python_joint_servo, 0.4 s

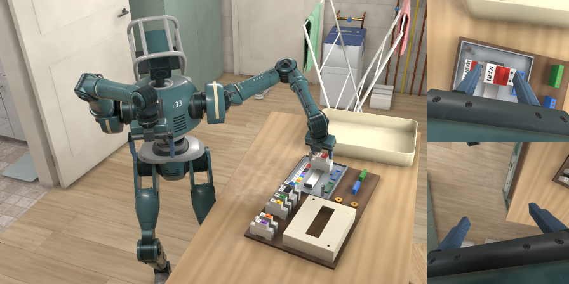R joints 135 2 -118 57 -39 97 -133, 485 -12 347, 0 0 -100, 0 100 0, 110. L joints 40 115 -60 103 88 -88 -41, 191 632 95, -34 25 -91, 58 82 1, 60. Torso joints 352. Base. Camera 1746 149 1173, -85 2 -53, 6 100 -5
right.servo_j([2.365, 0.026, -2.059, 0.996, -0.685, 1.697, -2.320])
right.gripper.move(0.110)
left.servo_j([0.693, 2.002, -1.040, 1.800, 1.536, -1.540, -0.707])
left.gripper.move(0.060)
torso.move(0.352)
base.move(0.000, 0.000, 0.000)

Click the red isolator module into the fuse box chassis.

right.servo_j([2.364, 0.026, -2.060, 0.995, -0.686, 1.697, -2.320])
left.servo_j([0.904, 2.130, -1.238, 1.731, 1.837, -1.296, -0.986])
